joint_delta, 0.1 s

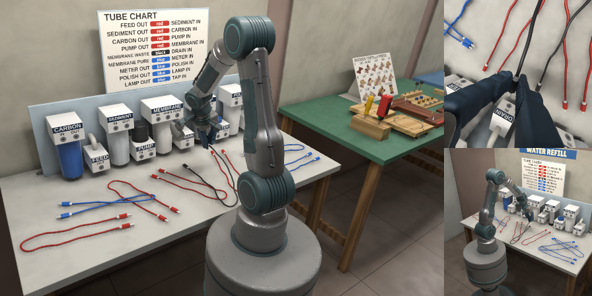R joints -8 16 123 -29 33 16, 509 0 131, 23 -23 -95, -23 93 -28, 12. Torso joints 96. Base. Camera -626 431 796, 80 -35 -49, -37 -93 6

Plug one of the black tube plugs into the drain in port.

R491595457408463584491 B500500500
